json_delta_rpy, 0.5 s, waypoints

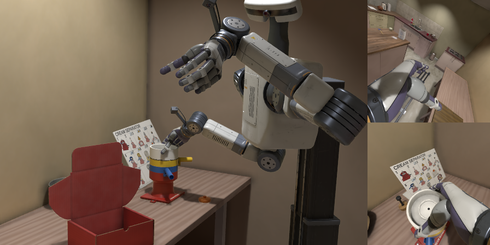R 337 -559 212, 63 -14 -77, -17 -99 4, 96, tips 16 -21 119, 21 111 122, 4 110 124, -13 107 122, -28 102 103. L 448 512 626, 87 16 -46, 19 -98 1, 96, tips 15 12 123, 21 -106 124, 4 -106 125, -13 -107 122, -28 -104 102. Base. Camera 596 1618 723, -15 -97 -18, -99 15 3

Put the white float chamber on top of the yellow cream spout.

{"right": {"position": {"x": -0.1, "y": 0.0, "z": -6.0}, "rotation": {"roll": -0.2, "pitch": 0.0, "yaw": 0.0}, "thumb": {"thumb_x": -4.1, "thumb_y": 12.4, "thumb_z": 3.1}, "index": {"index_x": -0.8, "index_y": -22.0, "index_z": 5.4}, "middle": {"middle_x": 0.1, "middle_y": -12.7, "middle_z": 1.8}, "ring": {"ring_x": 1.2, "ring_y": -10.3, "ring_z": 2.5}, "little": {"little_x": 0.0, "little_y": 0.9, "little_z": -0.7}}, "left": {"position": {"x": -0.2, "y": 0.0, "z": -0.1}}, "base": {"forward": 0.1, "left": 0.0, "turn_left": 0.0}}
